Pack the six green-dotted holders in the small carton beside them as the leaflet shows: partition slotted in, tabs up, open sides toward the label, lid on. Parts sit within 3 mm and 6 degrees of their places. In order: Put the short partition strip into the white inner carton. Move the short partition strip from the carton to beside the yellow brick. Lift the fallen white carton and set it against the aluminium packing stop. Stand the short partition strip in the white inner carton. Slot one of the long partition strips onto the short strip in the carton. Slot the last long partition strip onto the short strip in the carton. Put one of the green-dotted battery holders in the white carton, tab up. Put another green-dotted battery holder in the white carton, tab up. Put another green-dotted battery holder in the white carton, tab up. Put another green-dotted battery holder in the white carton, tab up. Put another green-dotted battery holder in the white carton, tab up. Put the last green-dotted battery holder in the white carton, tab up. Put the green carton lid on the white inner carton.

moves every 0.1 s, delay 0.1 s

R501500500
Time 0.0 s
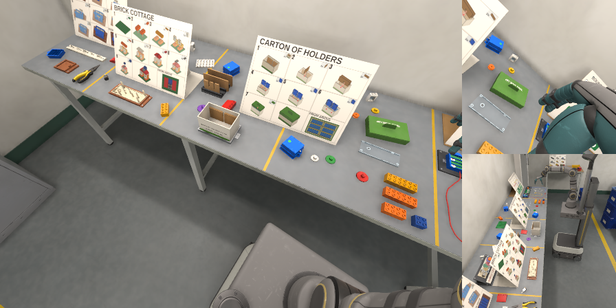C558 R627591320500600500557500582081t513490603i518589604m503590605e557546243 E535558

B500502500
B500506501
B501512501
B501518502
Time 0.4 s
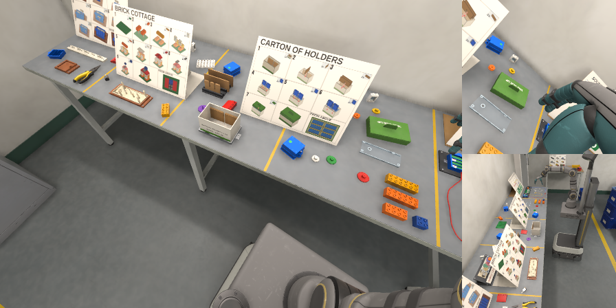C558 R627591320500600500557500582081t513490603i518589604m503590605e557546243 E535558

B502525502
B502531503
B503537504
B503543504
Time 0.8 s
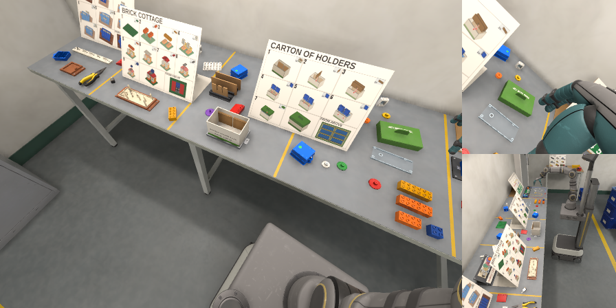C558 R627591320500600500557500582081t513490603i518589604m503590605e559546242 E535558

B503548505
B503553505
B503557506
B503561506
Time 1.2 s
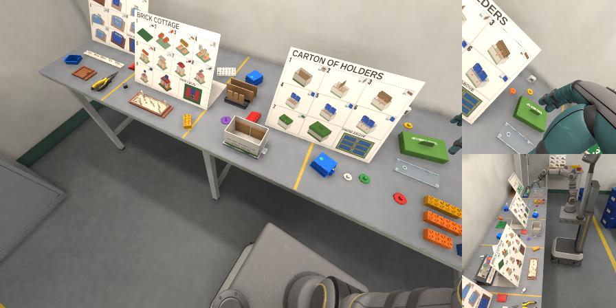C558 R627591320500600500557500582081t513490603i518589604m503590605e559546241 E535558

B504565506
B504568507
B504571507
B504574507
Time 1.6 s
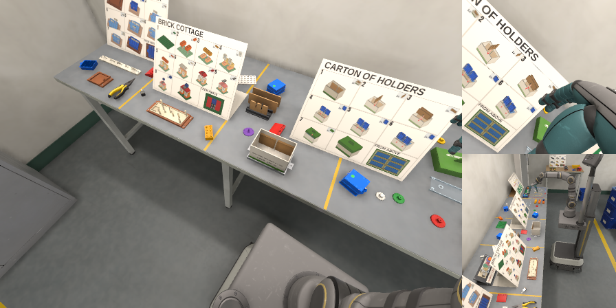C558 R627591320500600500557500582081t513490603i518589604m503590605e557546243 E535558

B505576507
B505577508
B505577508
B505577508
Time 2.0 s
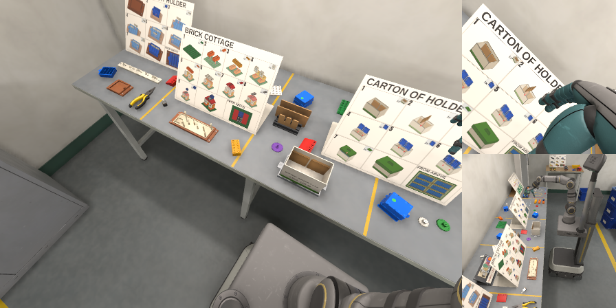C558 R627591320500600500557500582081t513490603i518589604m503590605e557546243 E535558

B504577508
B504576508
B504575507
B505573507
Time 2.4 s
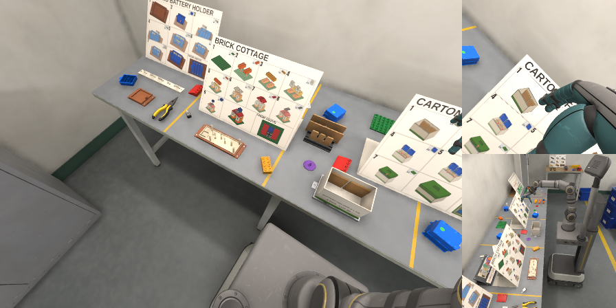C558 R627591320500600500557500582081t513490603i518589604m503590605e561546240 E535558

B504571507
B504568507
B504564506
B504560506
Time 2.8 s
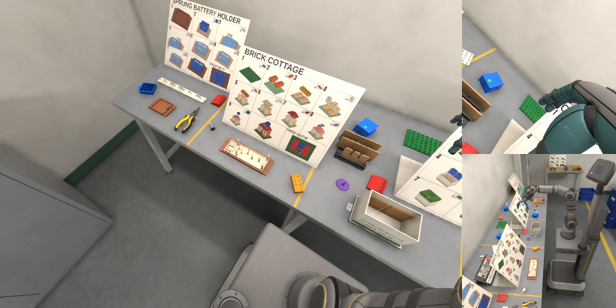C558 R627591320500600500557500582081t513490603i518589604m503590605e560546241 E535558

B503556505
B503551505
B503546505
B503541504
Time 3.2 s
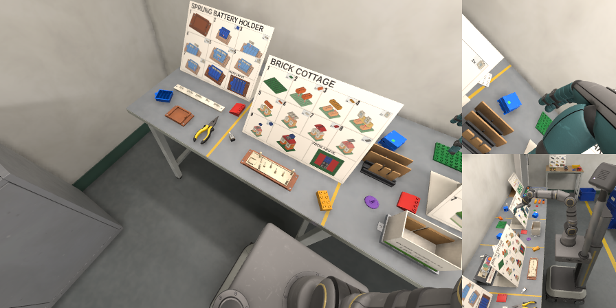C558 R627591320500600500557500582081t513490603i518589604m503590605e560546241 E535558

B502536503
B502530503
B502523503
B501517502
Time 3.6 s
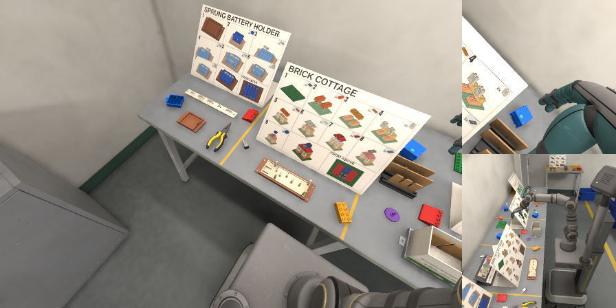C558 R627591320500600500557500582081t513490603i518589604m503590605e558546243 E535558

B500511501
hold
hold
hold
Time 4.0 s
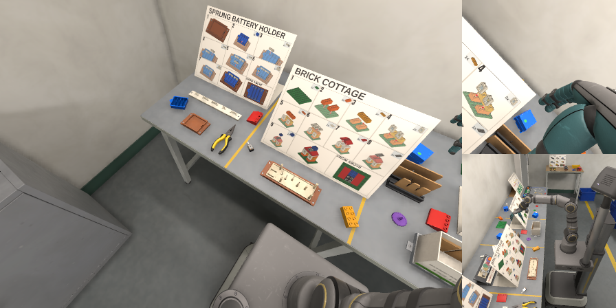C558 R627591320500600500557500582081t513490603i518589604m503590605e558546243 E535558

hold
hold
R511509501t500505501i500495501m500494500
R521520501t500511501i500489501m500489500
R532539501i500488501m500488500
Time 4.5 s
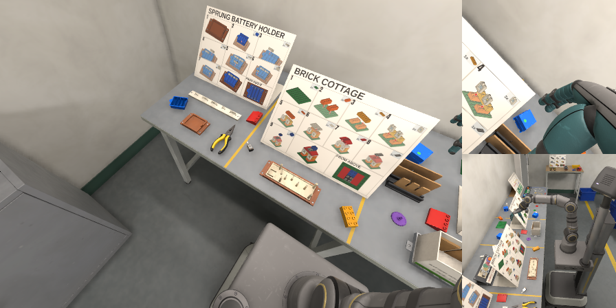C558 R627592320500600500557500582081t513490604i518588605m503589605e558546243 E535558

R535554499t500512500i500488500m500488500
R534567497t500512500i500489500m500488500
R531573496t500512500i500489500m500488500
R526575496t500513500i500489500m500488500
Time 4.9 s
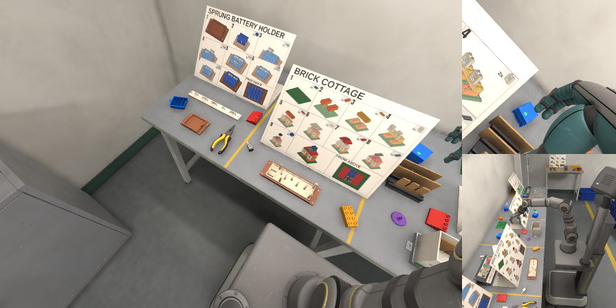C558 R640612320500600500557500582052t513507605i518571606m503572605e566549254 E535558

R522573497t500512500i500488500m500488500
R517561498t500510500i500487500m500488500
R513546498t500510500i500494500m500492500
R507526499t500503500i500494500m500495500
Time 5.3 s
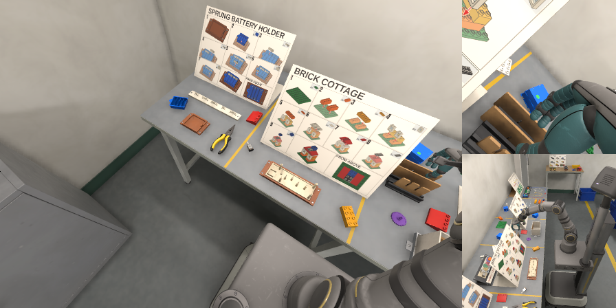C558 R647634319500600500557500582028t513518605i518559606m503559605e574554259 E535558

Rt500504500m500497500
Rt500502499i500496499
Rt501511497i500492497m500496498
Rt500501500i500499500m500499500
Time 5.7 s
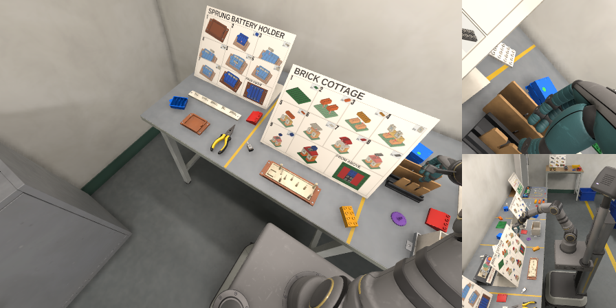C558 R649641319500600500557500582017t513524605i518553606m503554605e577556261 E535558

R501502499t501507498i500496499m500497499
R503514495t501511496i499493498m500496499
R505526491500499500500t500498501i500503501m500501501
R505528492m500502501
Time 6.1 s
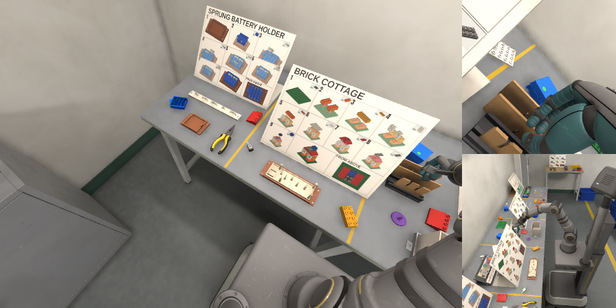C558 R649642318500600500557500582005t514532602i518547604m504550604e578556261 E535558

R503522495
R501514499
R500509500i500501500
R500505500
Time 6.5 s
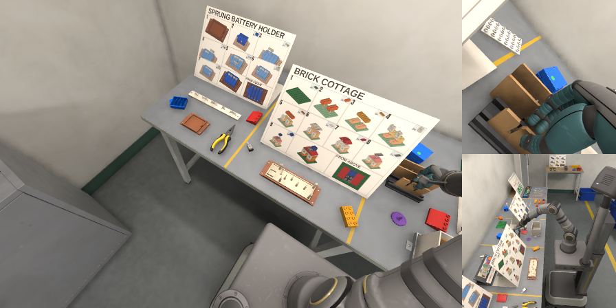C558 R650650316500600500557500582013t513527604i518552606m503552605e582558260 E535558

hold
hold
hold
Rt500505500i500494500m500495500
hold
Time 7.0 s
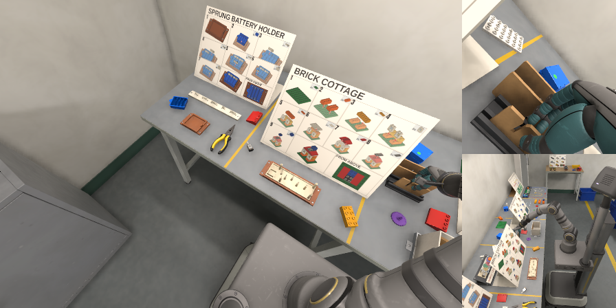C558 R650652316500600500557500582014t513526605i518553606m503552605e583559260 E535558

Rt500505500i500494500m500495500
Rt500505500i500493500m500494500
Rt500505500i500494500m500494500
Rt500502500m500497500
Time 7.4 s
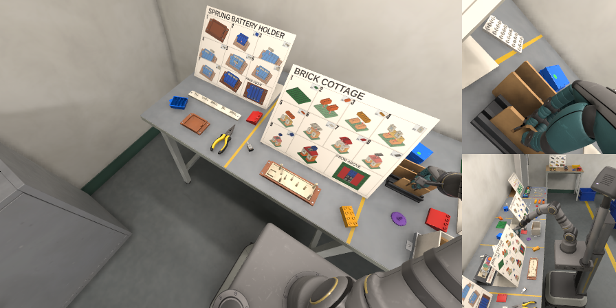C558 R650652316500600500557500582002t513531605i518546606m503546606e583559260 E535558

Rt500505498i500496498m500499499
Rt501509496i499496498m500499498
Ri500498498
Rt501508497i500498498
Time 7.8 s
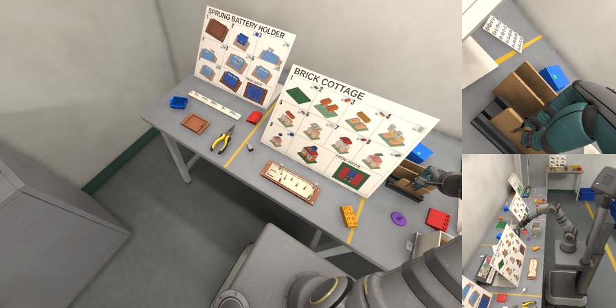C558 R650652316500600500557500582000t513531605i518543606m503545605e583559260 E535558

R500495500
R500487500
R500476500
R501467500
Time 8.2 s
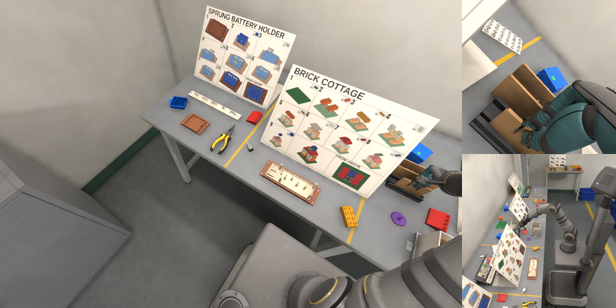C558 R650648316500600500557500582000t513531605i518543606m503544605e581558260 E535558

R502457499500498500500
R505448497500493500500
R511449492500485500500
R518459487500475501500
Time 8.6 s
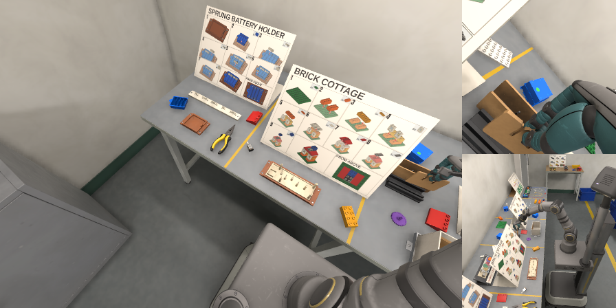C558 R652631315501600500550499587000t513531604i518543606m503545605e577554257 E535558

R523472480500467501500
R523482475500463500500
R519488469500462500500
R513492464500462500500
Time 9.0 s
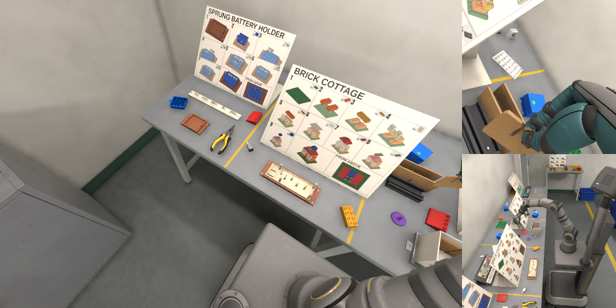C558 R658624308501600500516500599000t513531604i518543606m503545605e584558255 E535558

R508496458500461501500
R502500452500462501500
R497504446500462501500e522518489
R492508441500462500500
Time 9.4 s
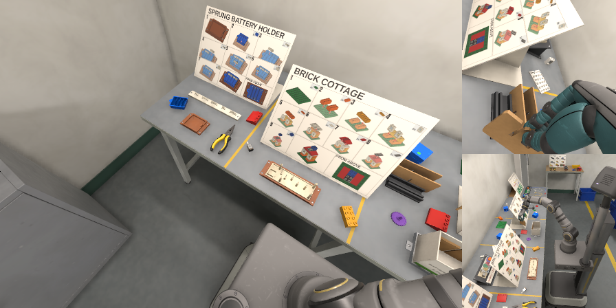C558 R661622293500600500469500595000t513531604i518543606m503545605e595565251 E535558

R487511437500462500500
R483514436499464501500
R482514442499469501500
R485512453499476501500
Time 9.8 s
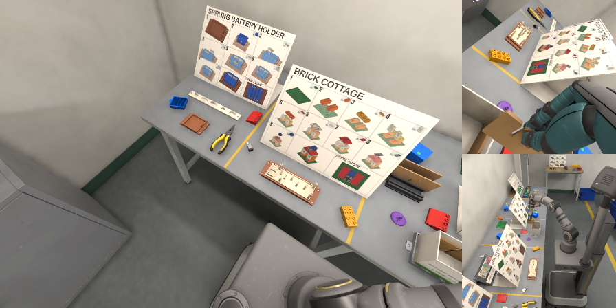C558 R656626271501600501430500571000t513531604i518543606m503545605e600568247 E535558

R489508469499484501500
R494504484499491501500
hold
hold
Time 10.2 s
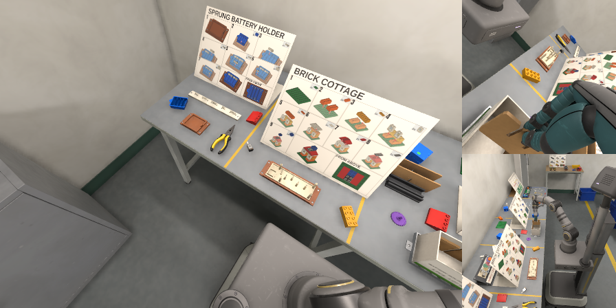C558 R653629260500600501418499557000t513532604i518541605m503545605e600568244 E535558

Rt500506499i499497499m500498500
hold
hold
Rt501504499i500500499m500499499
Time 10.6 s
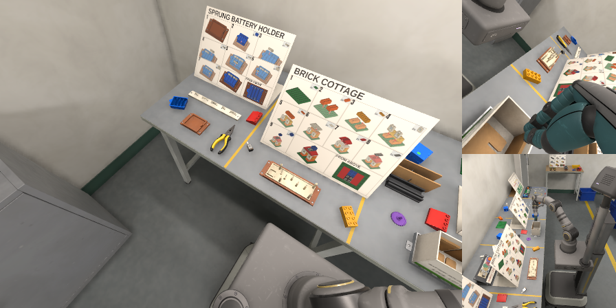C558 R653629260500600500418499557000t512534604i517542605m503543605e600568244 E535558

Rt501494502i500508502m501495493
Rt500479503i500528503m501489479
Rt499468502i498538501m502492466
Rt501468499i497540497m501498468
Rt501472496i496526495
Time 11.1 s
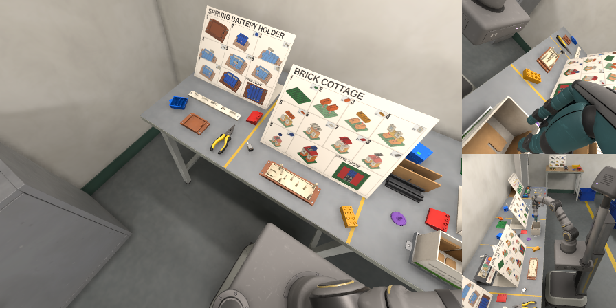C558 R653629260500600500418499557016t512518607i517562609m504532585e600568244 E535558

Rt501482496i497515496
Rm500501497
Rm500502497
Ri500503499
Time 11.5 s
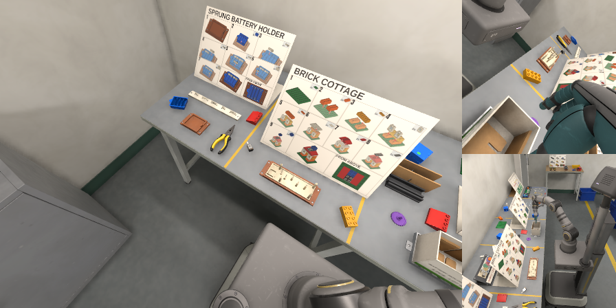C558 R653629260500600500418499557058t513491603i513586605m505535564e600568244 E535558

hold
hold
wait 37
R501510503504501497500
R502521506507502495500
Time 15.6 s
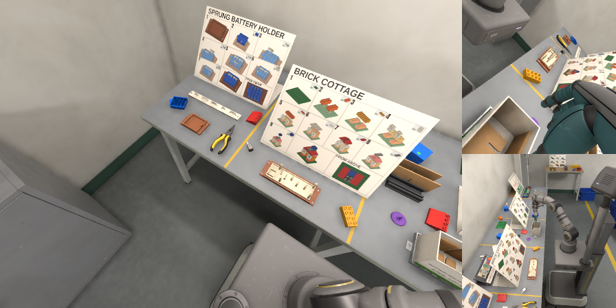C558 R653629260500600500418500557061t513490603i513589604m505537562e600568244 E535558

R503530509510503493500
R503534509511502493500
R502534508509502494500
R501533505506501496500
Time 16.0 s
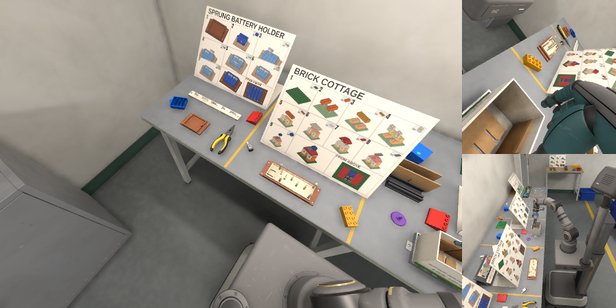C558 R654641264508599513419499559061t513490603i513589604m505537562e600568242 E535558

R500531503503501498500
R500531501
R500529500
R500526500
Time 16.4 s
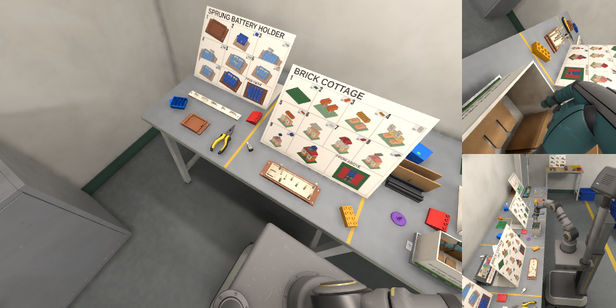C558 R654652265510598516420498560061t513490603i513589604m505537562e603571242 E535558

R500517500
hold
hold
hold
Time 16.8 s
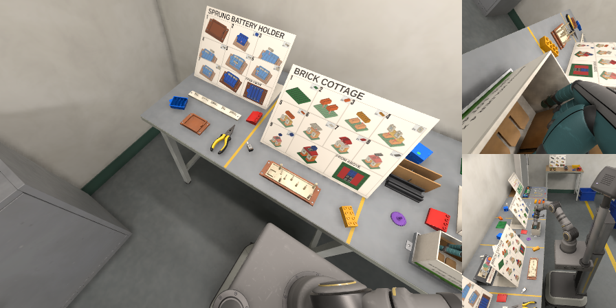C558 R654657265510598516420499560061t513490603i513589604m505537562e604573242 E535558

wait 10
R500509501
R500517501
R500520501
R500516500
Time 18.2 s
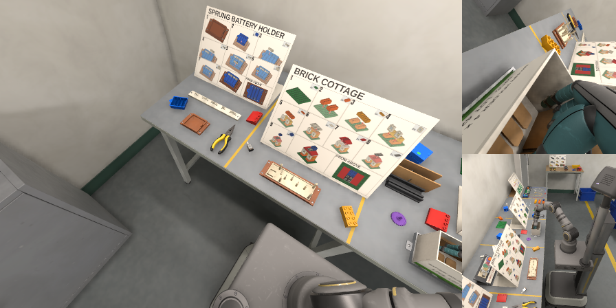C558 R654660265510598516420498560061t513490603i513589604m505537562e605575242 E535558

R500510500
R500507500
hold
hold
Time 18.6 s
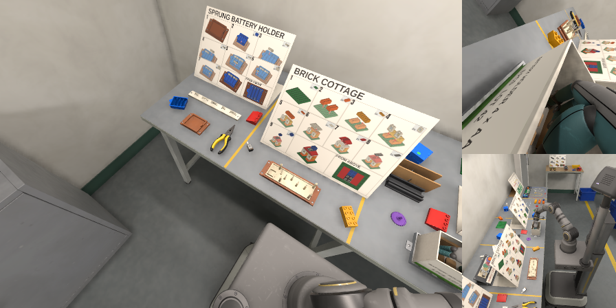C558 R654664265510598516420498560061t513490603i513589604m505537562e606576242 E535558

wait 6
Rt500510501i500495501
hold
Rt500509501i500495501
Rt500504501i500499500
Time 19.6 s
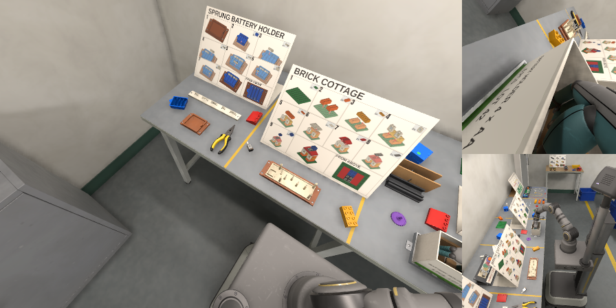C558 R654664265510598516420499560053t513495604i513584605m505537562e606576242 E535558

Rt500504501i500498501m500500498
Rm500500497
hold
Ri500497501m500500498
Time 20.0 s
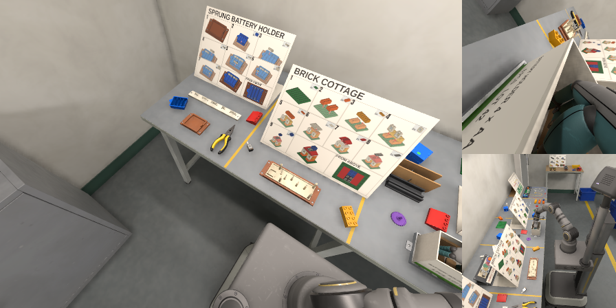C558 R654664265510598516420499560052t512496604i513585605m505537560e606576242 E535558

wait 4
R500499500
R500497500
R500495500
R500494500
R499492500i500499500
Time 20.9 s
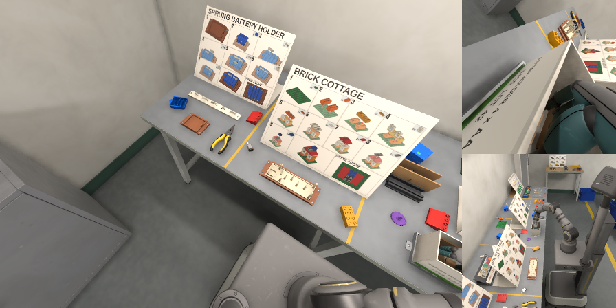C558 R654663265510598516420499560049t513498605i513583606m505537559e606576242 E535558

R499491499e496495503
R498489498t500501500
R498489497t500503500i500501499m500500504
R498488497i500502499
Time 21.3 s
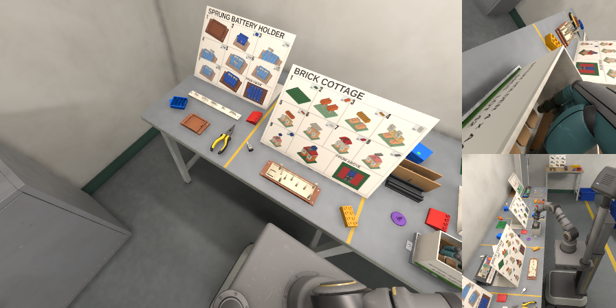C558 R654660264510598516420499560045t513500605i513578607m505537559e604573242 E535558

R497489496t500503500i500502499
R497489496t500503499i500503498m500500501
R497489496i500503498
R497489496t500503500i500504498
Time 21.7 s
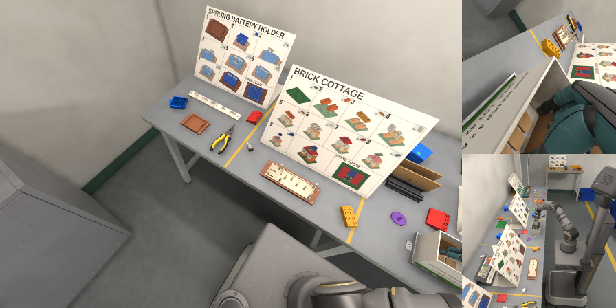C558 R653656263510598516420499560041t513504605i513577607m505537563e603571242 E535558

R497488496t500505500i500508498
R498490497
Rt500504500
Rt500504500
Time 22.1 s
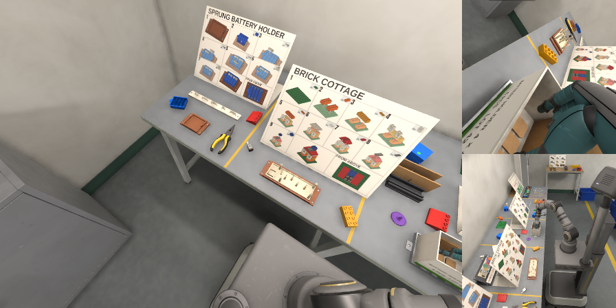C558 R652652261510598516420499560038t513509604i513581606m505537563e601569241 E535558

Rt500504500
hold
Rt500503500
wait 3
Rt500501500
hold
Rt500502500
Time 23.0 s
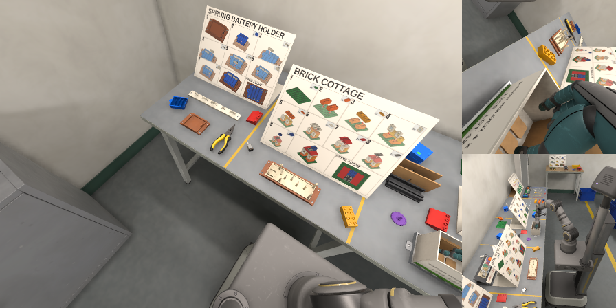C558 R652652261510598516420499560032t513516604i513583606m505537563e601569241 E535558

hold
hold
Rt500501500
Rt500501500
hold
Rt500502500
hold
hold
Rt500501500
Rt500501500
Rt500502500
hold
hold
Rt500502500
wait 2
Rt500502500
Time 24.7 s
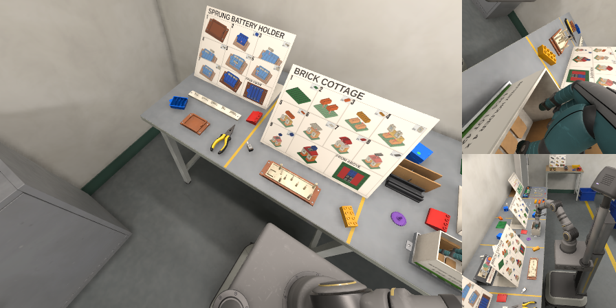C558 R652652261510598516420499560027t513521604i513583606m505537563e601569241 E535558

hold
R501501502t500480500i500495500
R502504505t500474500i500500499
R504507508t500471499i500506498
R505509509t500482498i500510497
R505509508500501499500
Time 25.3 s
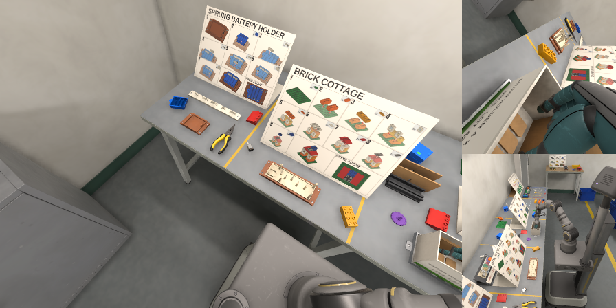C558 R653654263510598516420499560051t513496605i513582606m505537563e602571242 E535558

R503506506
hold
hold
hold
